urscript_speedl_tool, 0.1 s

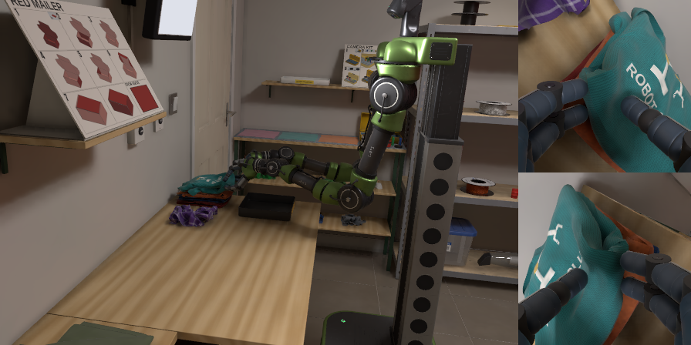R -84 569 2009, -78 62 13, 61 68 41, 26, tips 0 -22 145, 12 21 146, -12 20 146. L -106 569 1882, -78 62 13, -34 -58 74, 26, tips 0 22 145, 12 -22 146, -12 -20 146. Base. Camera 678, 1 27 96, 100 -4 0

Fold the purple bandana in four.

speedl(in_tool([-0.006, 0.010, -0.034, 0.00, 0.00, 0.00]), a=5) # right
rq_move(194) # right
set_thumb([0.000, 0.000, 0.000]) # right
set_index([0.000, 0.000, 0.000]) # right
set_middle([0.000, 0.000, 0.000]) # right
speedl(in_tool([-0.012, -0.013, -0.034, 0.00, 0.00, 0.00]), a=5) # left
rq_move(194) # left
set_thumb([0.000, -0.009, -0.001]) # left
set_index([0.000, 0.000, 0.000]) # left
set_middle([0.000, 0.013, 0.003]) # left
set_base([0.000, 0.000, 0.00])
